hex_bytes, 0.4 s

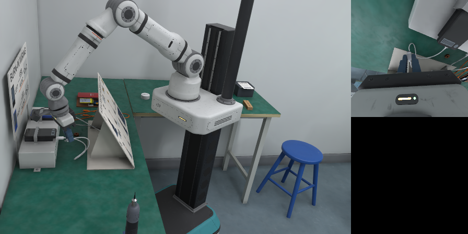R -327 702 1129, 21 96 17, -65 1 76, 11. Base. Camera 828, 6 44 89, 99 -13 0

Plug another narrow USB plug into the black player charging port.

7E3B16874959805C9FFFF800800800
